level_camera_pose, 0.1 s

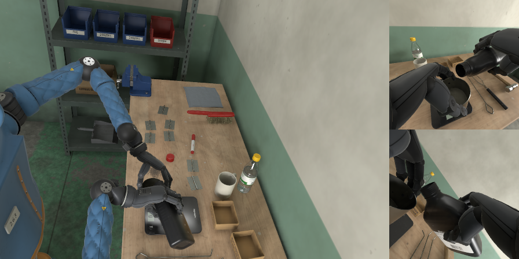R 51 806 546, 61 78 -12, 77 -55 32, 50, tips 17 13 124, 27 80 125, 6 79 125, -15 79 121. L -9 852 660, 5 79 -61, -100 0 -8, 73, tips 18 -2 124, 28 -90 125, 6 -93 125, -16 -87 121. Camera 1028, 11 64 76, 99 -17 0
R513701386561578488577445532050t500500500i500500500m500500500r500500500 L498713415505579439400500492073t500500500i500500500m500500500r500500500

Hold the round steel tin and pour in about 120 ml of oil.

R513701386561578488577445532035t504546485i498473494m500486496r500494499 L498713415505579438400500492058t502476499i499514500m500508500r500503500
